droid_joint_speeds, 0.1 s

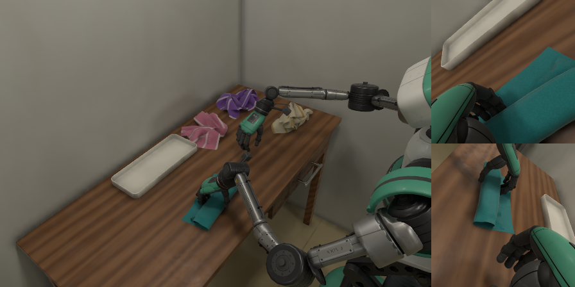R joints 79 32 -69 65 96 -66 -47, 621 -112 863, 0 -1 -100, 31 95 -1, 32, tips 15 23 124, 21 70 125, 4 71 125, -12 71 122, -27 72 109. L joints 56 33 -51 88 33 -74 43, 612 158 802, -8 0 -100, -100 -3 8, 60, tips 15 -8 125, 21 -81 125, 4 -84 125, -12 -85 122, -28 -86 109. Torso joints 221. Base. Camera 132 814 1708, 46 -64 -62, -83 -56 -4

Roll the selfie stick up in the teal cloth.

[0.00, 0.00, 0.00, 0.00, 0.00, 0.00, 0.00, 0.66, 0.000, 0.000, 0.000, 0.000, 0.000, 0.000, 0.000, 0.000, 0.000, 0.000, 0.000, 0.000, 0.000, 0.000, 0.000, 0.04, -0.04, 0.00, -0.08, 0.06, -0.05, -0.05, 0.46, 0.000, -0.010, 0.000, 0.000, 0.026, 0.000, 0.000, 0.015, 0.000, 0.000, 0.015, 0.000, 0.002, 0.015, 0.002, 0.000, 0.000, 0.000, 0.00]
